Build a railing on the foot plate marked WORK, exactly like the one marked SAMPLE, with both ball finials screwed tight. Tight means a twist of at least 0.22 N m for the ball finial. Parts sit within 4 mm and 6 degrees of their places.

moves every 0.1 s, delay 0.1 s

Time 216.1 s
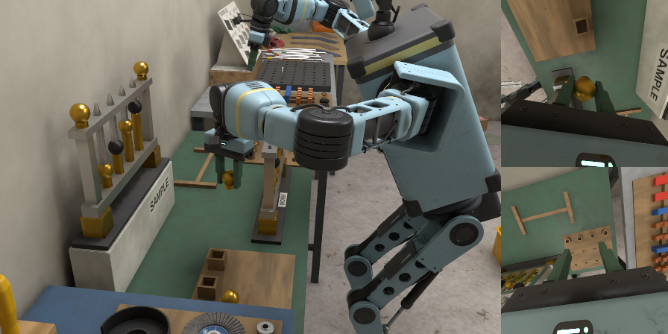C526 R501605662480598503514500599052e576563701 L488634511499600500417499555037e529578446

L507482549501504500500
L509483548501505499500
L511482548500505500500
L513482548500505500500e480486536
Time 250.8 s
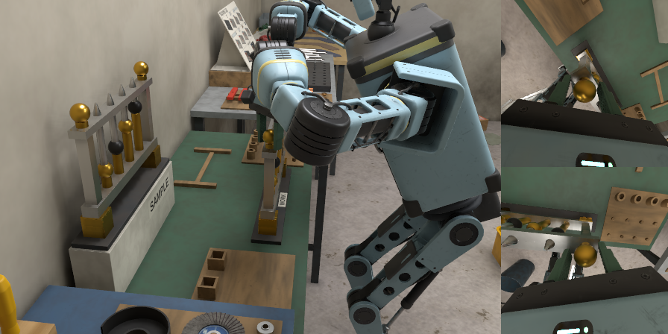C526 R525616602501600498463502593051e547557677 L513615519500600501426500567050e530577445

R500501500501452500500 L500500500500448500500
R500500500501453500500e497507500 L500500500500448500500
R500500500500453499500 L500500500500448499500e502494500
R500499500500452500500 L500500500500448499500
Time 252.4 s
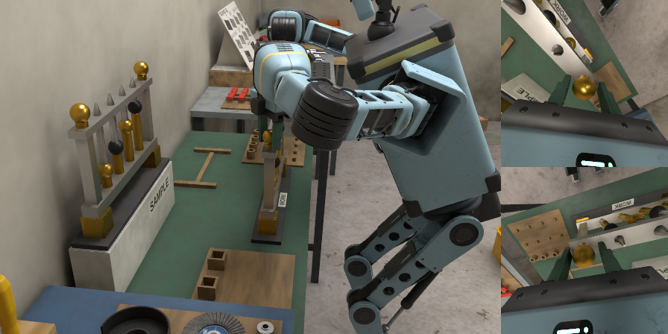C526 R525616602501600499484499401051e542571677 L513616519500600500551500414050e532570445

R500500500500501500460 L500500500500500500460
R500500500500501500460 L500500500500500500460
R500500500500500500460 L500500500500500500460
R500500499500500500463 L500500500500500500490
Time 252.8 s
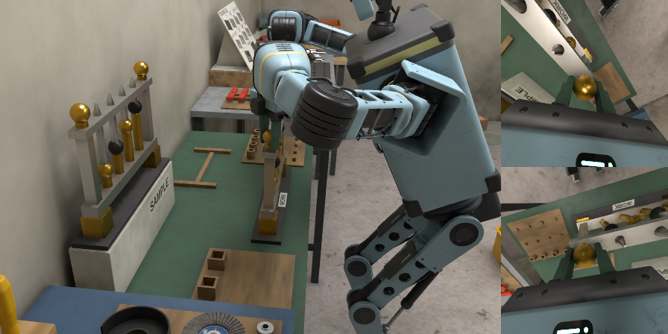C526 R525616602501600499484499401037e542571677 L513616519500600500552500414037e532570445

L500500500500500500490
L500500500500500500490
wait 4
R500500499500520500500 L500500500500522500500
R500500499500540500500e502492500 L500500500501544500500e500503499
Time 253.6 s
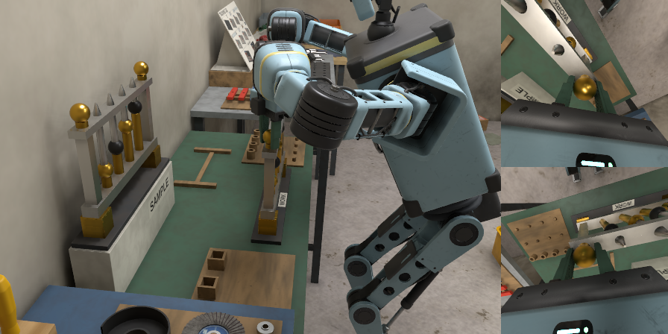C526 R525616602501600499473499404036e542571677 L513616519500600500540500408037e531570445

R500500499500547500500 L500500499501552500500
R500500499500548500500 L500500499500552500500
R500500499500548500500e503491500 L500500500500552500500e499502499
R500500500500548500500 L500500500500552500500
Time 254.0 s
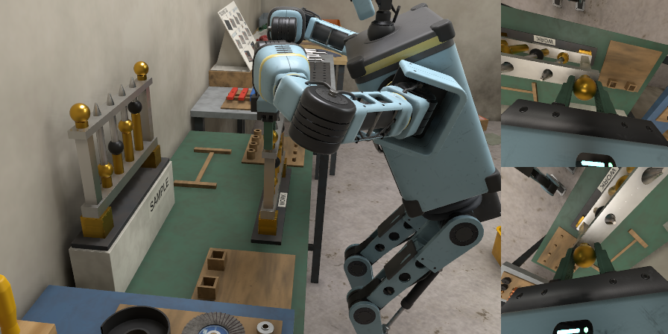C526 R525616602501600499416500446036e543567677 L513616519501600500463501407037e531572445

R500500500500548500500 L500500499500552500500
R500500500500548500500e503491500 L500500499500552500500
R500500499500547500500 L500500499500552500500
R500500499500547500500e504489501 L500500499500553500500e498503500
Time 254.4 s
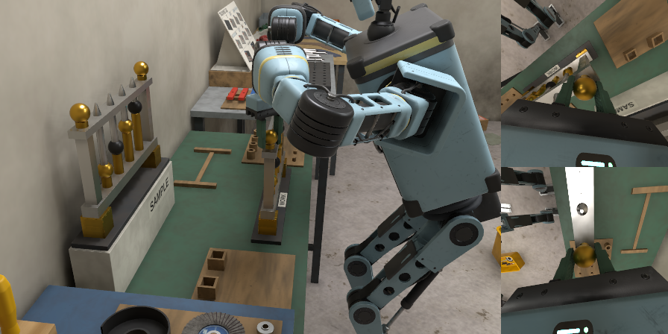C526 R525616602501600499401501515036e544563677 L513616519500600500408501461037e530574445

R500500499499548500500 L500500499500553500500
R501500499499548500500 L500500499500552500500
R501500499499548499500e504490500 L499500499500552500500
R500500499499548499500 L499500499500552500500
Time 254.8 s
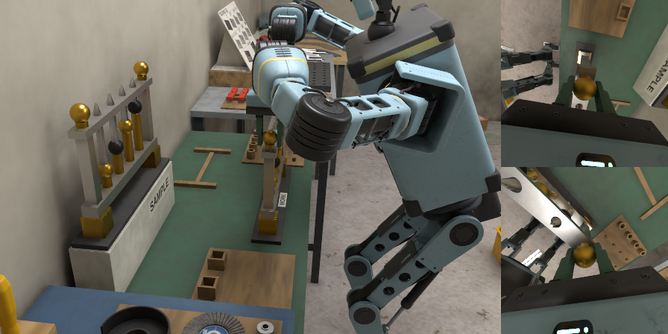C526 R525616602500600499436501577037e546559677 L513616519500600500408500538037e530576445

R500500499499547499500 L499500499500552500500e499504500
R500500499499547500500 L499500499500552500500
R500500499499548500500e505488498 L500500499500552500500e500503500
R500500499499548500500 L500500499500552500500
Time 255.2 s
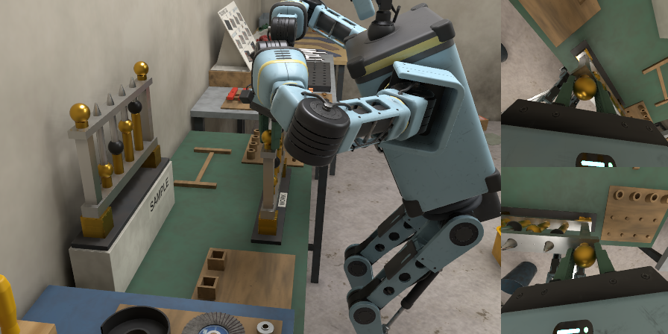C526 R525616602501600499503501600037e548554676 L513616519500600501462499593037e529578445

R500500499500548500500 L499500499500552500500
R500500499500547500500e504489497 L499500500499552500500e498503501
R500500499500547500500 L499500500499552500500
R500500499500548500500e505487496 L499500500499552500500
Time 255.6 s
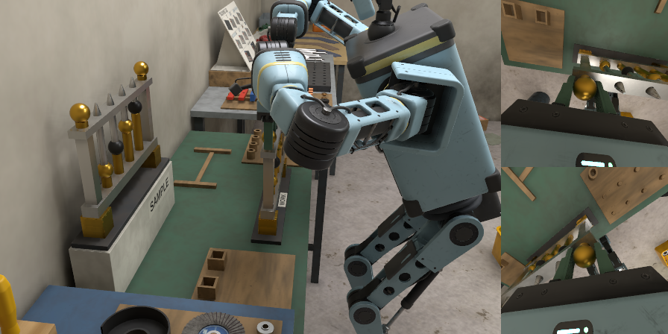C526 R525616602501600499568500573036e549550675 L513616519501600501539499592037e529580446

R500500499500548500500 L499500500500552500500
R500500499500544500500 L499500500500549501500
R500500499500527500500 L500500500500531501500e500500500
R500500499500510500500
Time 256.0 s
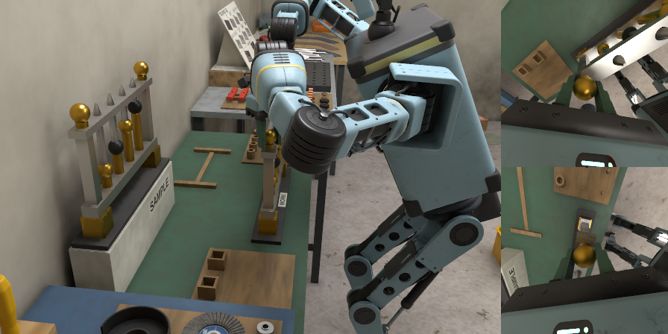C526 R525616602501600499598500522036e551545674 L513616519501600501587499549037e528582446

hold
L499500500500500500500
hold
L500500500
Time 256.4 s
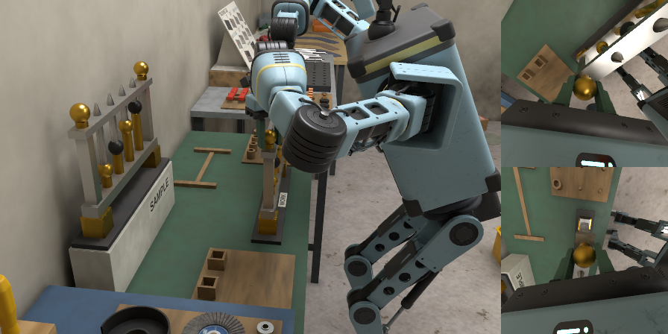C526 R525616602501600499598500520036e551545674 L513616519501600501588499548037e528581446

R500500499500499500514 L500500500500500500514
hold
hold
hold
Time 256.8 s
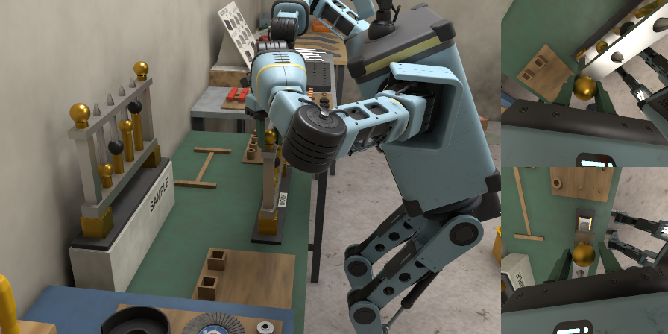C526 R525616602501600499598500520050e551545673 L513616519501600501588499548037e528581446

hold
hold
hold
hold
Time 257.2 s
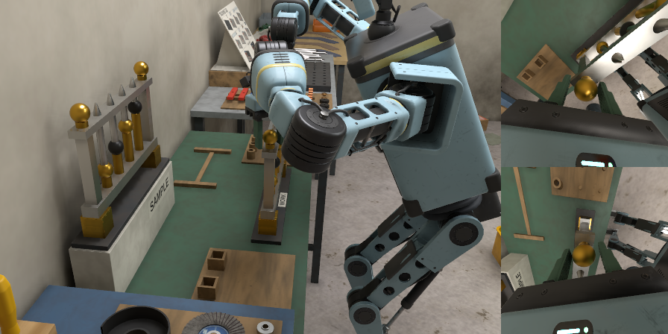C526 R525616602501600499598500521050e551545673 L513616519501600501588499548051e528581446

R500500500500497499500 L500500500500496500500
R500500500500480499500e498504501 L500500500500478500500
R500500500500462500500 L500500500500459500500
R500500500500454500500 L500500500500450500500
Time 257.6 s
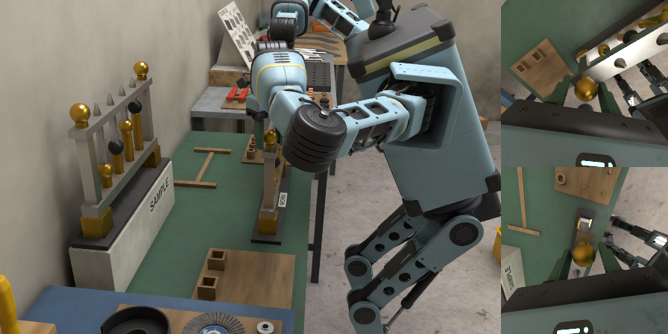C526 R525616602501600499588500548050e550547674 L513616519501600501568499574051e528581446

R500501500500452500500e496511503 L500500500499448500500e501494499
R499500500500452500500 L500500500499448500500
R500500500500452500500 L500500500500448500500
R500500500500453500500 L500500500501448500500e503494498
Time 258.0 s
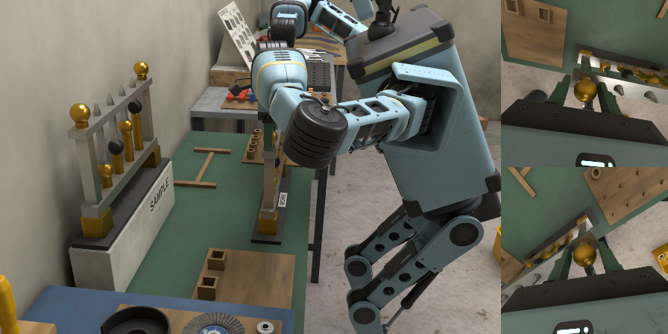C526 R525616602501600499533501594050e548553676 L513616519500600500496500600051e529579446

R500500500500453500500e497508502 L500500500500448500500
R500500500500452500500 L500500500500448500500
R500500500500452500500 L500500500500448500500
R500501500501452499500 L500500500500448499500
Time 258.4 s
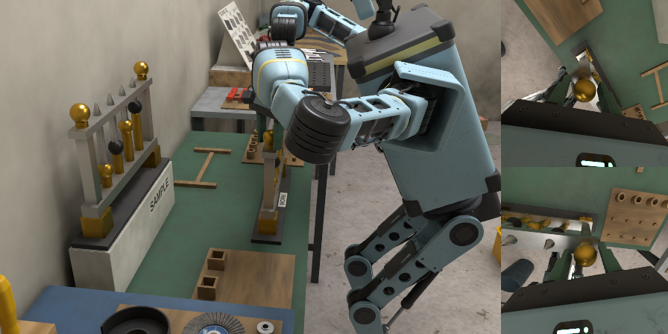C526 R525616602501600498462502593050e547558677 L513616519500600500426500567051e530577445

R500500500501452500500e496509500 L500500500500448499500
R500500499500453500500 L500500500500448500500
R500500500500453500500e498508502 L500500500500448500500e502493499
R500500500500452500500 L500500500500448500500
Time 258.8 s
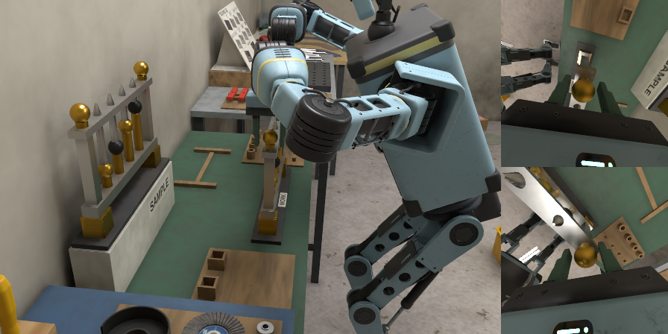C526 R525616602501600498410501544050e545562677 L513616519501600500400501494051e530575445

R500500500500452500500 L500500500500448500500
R500500500500453500500e497508499 L500500500500448500500
R500500500501453500500 L500500500500448500500
R500500500501452500500 L500500500500448500500e502492501
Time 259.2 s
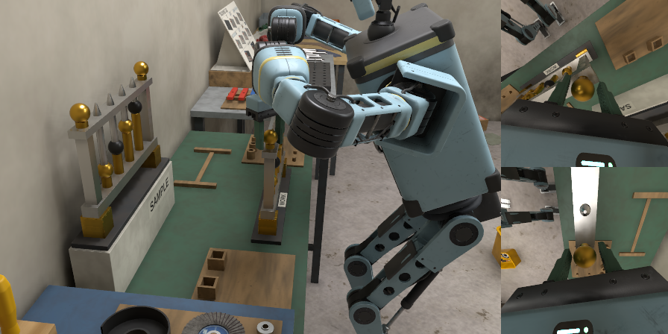C526 R525616602501600499403500474050e544566677 L513616519500600501434501425051e531573445

R500501500500452500500 L500500500500448500500
R500500500500452499500e498507500 L500499500500448500500
R500500500500453499500 L500500500500448499500
R500500500500453500500 L500500499500448499500
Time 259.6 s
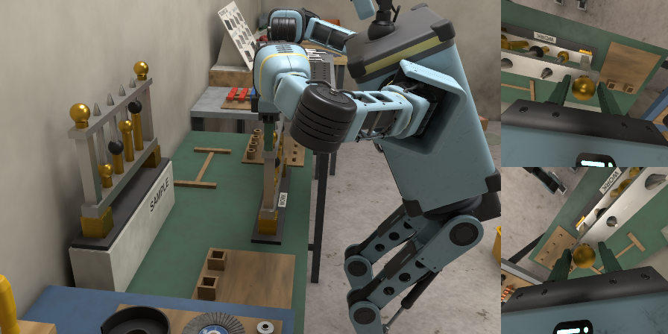C526 R525616602501600499445500416050e542569677 L513616519500600501507501400051e532571445

R500500500500456500500 L500500500499451500500e501496499
R500500500500472500500 L500500500499470500500
L500500500500490500500
hold
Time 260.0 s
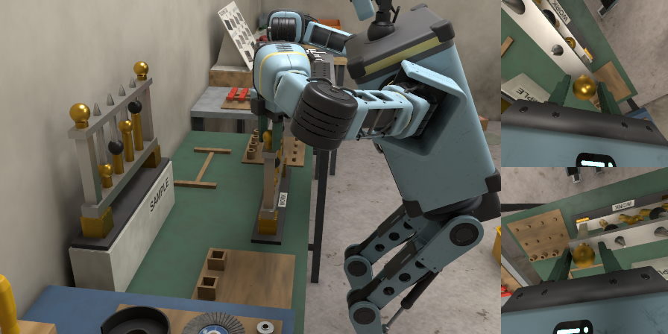C526 R525616602501600499485499401050e542572677 L513616519500600500551500414051e532570445

R500500500500500500460 L500500500500500500460
R500500500500500500460 L500500500500500500460
R500500500500500500460 L500500500500500500460
R500500499500500500463 L500500500500500500490
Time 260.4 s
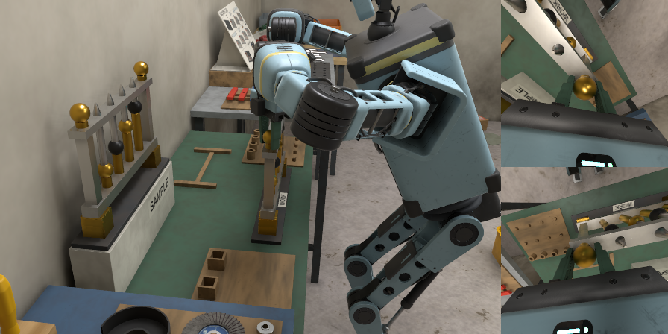C526 R525616602501600499485499401037e542572677 L513616519500600500552500414037e532570445

L500500500500500500490
L500500500500500500490
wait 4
R500500499500520500500e502492501 L500500500500522500500
R500500499500540500500 L500500500500544500500
R500500499500548500500 L500500499500552500500e499504500
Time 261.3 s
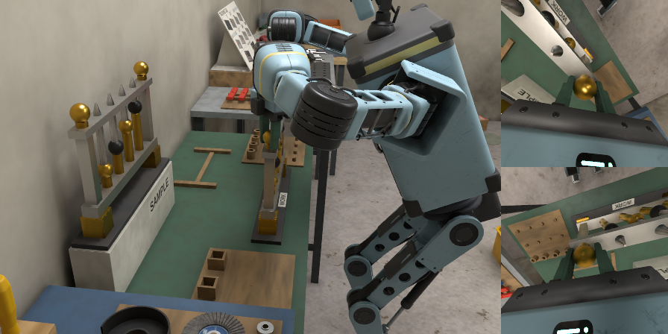C526 R525616602501600499465499406036e542570677 L513616519500600500531500405037e531571445

R500500499500548500500 L500500499500552500500
R500500499500548500500 L500500499500552500500
R500500500500548500500e503490500 L500500499500552500500e499503501
R500500500500547500500 L500500499500552500500
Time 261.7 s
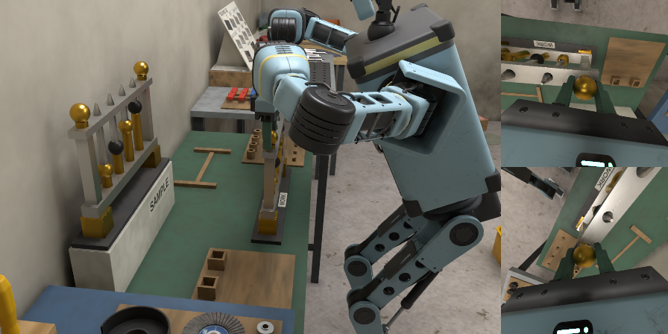C526 R525616602501600499412500453036e543566677 L513616519500600501454501411037e531573445

R500501500500548500500 L500500499500552500500
R500501499500548500500e503490499 L500500499500552500500e498503499
R500501499500548500500 L500500499500552500500
R500500499500548500500 L500500499500552500500
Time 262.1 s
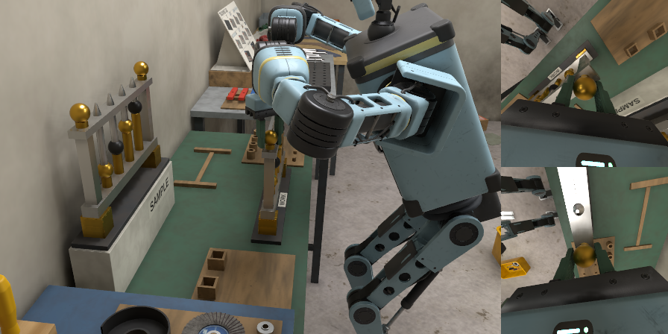C526 R525616602500600499403501524036e545562677 L513616519500600500405501470037e530574445

R501500499500547499500e503490499 L499500499500552500500
R501500499499547499500 L499500498500553500500
R500500499499548500500 L500500498500553500500e500503499
R500500499499548500500 L499500499500552500500
